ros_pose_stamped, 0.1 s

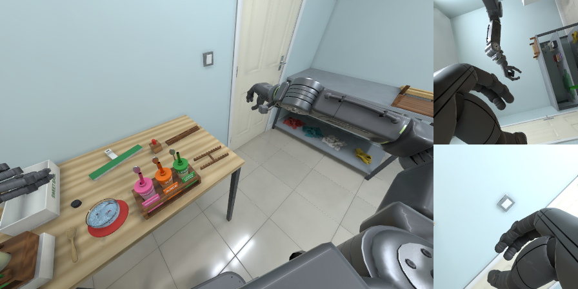R 547 -320 347, 52 0 -85, 85 0 52, 20, tips 13 23 104, 20 55 105, 5 55 105, -8 34 55, -18 33 50. L 430 267 342, 76 -54 -37, 47 84 -26, 36, tips 12 -15 104, 20 -64 105, 6 -64 105, -8 -34 55, -18 -33 49. Base. Head -20 43. Camera 130 -28 599, 69 -25 -68, -35 -94 0
right_pose: {position: {x: 0.5466, y: -0.3200, z: 0.3467}, orientation: {x: 0.681, y: 0.680, z: 0.192, w: 0.190}}
right_gripper: {position: 0.0198}
right_thumb: {thumb_x: 0.0125, thumb_y: 0.0229, thumb_z: 0.1045}
right_index: {index_x: 0.0202, index_y: 0.0553, index_z: 0.1051}
right_middle: {middle_x: 0.0054, middle_y: 0.0552, middle_z: 0.1049}
right_ring: {ring_x: -0.0081, ring_y: 0.0338, ring_z: 0.0554}
right_little: {little_x: -0.0177, little_y: 0.0325, little_z: 0.0497}
left_pose: {position: {x: 0.4297, y: 0.2668, z: 0.3415}, orientation: {x: 0.138, y: 0.815, z: -0.243, w: 0.507}}
left_gripper: {position: 0.0359}
left_thumb: {thumb_x: 0.0122, thumb_y: -0.0153, thumb_z: 0.1044}
left_index: {index_x: 0.0200, index_y: -0.0635, index_z: 0.1051}
left_middle: {middle_x: 0.0057, middle_y: -0.0641, middle_z: 0.1051}
left_ring: {ring_x: -0.0084, ring_y: -0.0338, ring_z: 0.0554}
left_little: {little_x: -0.0183, little_y: -0.0334, little_z: 0.0493}
base: {forward: 0.0000, left: 0.0000, turn_left: 0.000}
head: {pan: -0.352, tilt: 0.750}

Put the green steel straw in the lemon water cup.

finished: true
